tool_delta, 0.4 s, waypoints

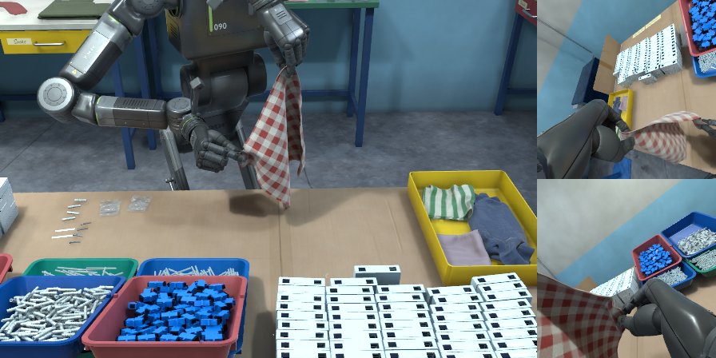R -68 629 1086, 91 27 -32, -30 -12 -95, 0, tips 15 41 125, 19 53 126, 6 45 63, -10 43 56, -22 42 51. L 34 444 1127, 13 97 21, -62 -9 78, 0, tips 15 -40 123, 16 -54 124, 7 -45 63, -10 -43 56, -22 -42 51. Base. Camera 808, -1 53 85, 100 1 0

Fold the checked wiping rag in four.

R501512485526501491500t501515495i501485494m500500500r500500500l501499501 L499511506501504498500t500491497i501508497r500500500l500500500
